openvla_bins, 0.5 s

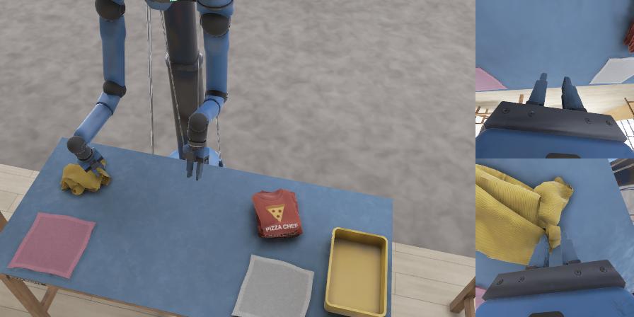R -621 53 2076, 16 49 86, 72 -65 23, 26. L -174 67 1845, -11 92 38, 90 25 -35, 31. Base. Camera 1691, 1 -64 -77

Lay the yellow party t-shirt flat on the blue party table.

129 129 131 128 128 128 0 128 128 128 128 128 128 84 128 128 128
